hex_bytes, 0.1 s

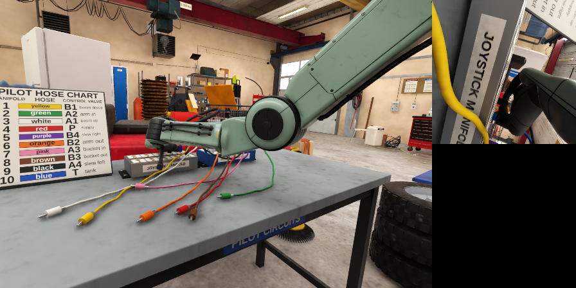R -177 178 858, 41 37 83, -89 -6 46, 4, tips 23 39 129, 24 69 131, 8 55 75, -14 52 67. Camera 1100, 1 18 98, 100 -4 0

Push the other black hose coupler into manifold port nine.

800800800800800800F767F87EF7FA7FE80D7F9800800800800800800
